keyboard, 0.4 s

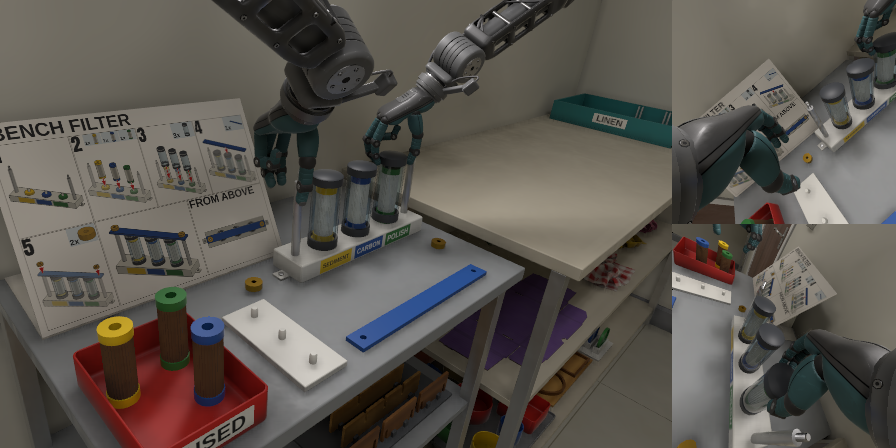R 141 315 965, 0 100 2, -99 0 -17, 54, tips 16 12 125, 24 81 126, 6 81 126, -10 40 66. L -43 269 663, 1 100 1, 57 0 -82, 54, tips 15 -12 124, 24 -81 125, 6 -81 125, -10 -40 66. Base. Camera 487, 4 44 90, 100 -9 0

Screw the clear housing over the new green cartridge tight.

R> a1 e35 x20 thumb 3 43 -13 index -2 -19 -4 middle -1 -18 -7 ring 0 0 -2
